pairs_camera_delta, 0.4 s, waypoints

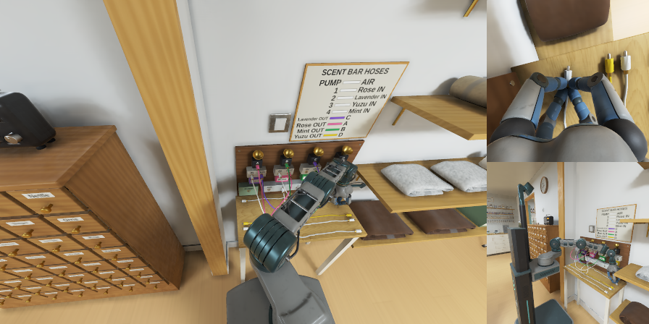R 535 222 941, 22 73 64, -79 52 -33, 7, tips 0 -15 156, 15 0 156, 0 11 159, -12 0 159. Base. Camera 809, 0 -75 -66

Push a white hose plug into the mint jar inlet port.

position x=+0 y=+2 z=+1 rotation rx=-0.2 ry=+0.2 rz=-0.1 grip=-7 thumb thumb_x=+0 thumb_y=+22 thumb_z=-14 index index_x=-32 index_y=+0 index_z=-23 middle middle_x=+0 middle_y=-38 middle_z=-29 ring ring_x=+40 ring_y=+0 ring_z=-30 | base forward=+0 left=+0 turn_left=+0.0
